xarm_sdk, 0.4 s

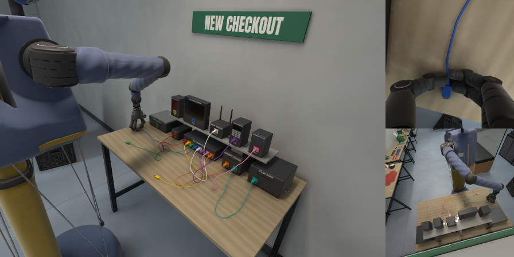R 692 245 3, 0 0 -100, -98 -22 -1, 3, tips 0 -15 158, 15 5 159, -15 15 159. Base. Camera -145 -1050 787, 68 58 -45, 67 -74 6
arm.set_servo_cartesian([692.0, 244.6, 3.3, -179.7, 0.2, -77.6])
arm.set_gripper_position(15)
arm.move_thumb(0.0, -15.2, 158.1)
arm.move_index(15.2, 5.4, 159.4)
arm.move_middle(-15.2, 14.5, 159.5)
base.move(0.0, 0.0, 0.0)

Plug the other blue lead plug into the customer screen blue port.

arm.set_servo_cartesian([691.6, 244.2, 22.2, -179.7, 0.2, -77.7])
arm.set_gripper_position(0)
arm.move_thumb(0.0, -12.8, 157.2)
arm.move_index(15.2, 2.7, 158.5)
arm.move_middle(-15.2, 11.7, 158.7)
base.move(0.1, 0.0, 0.0)
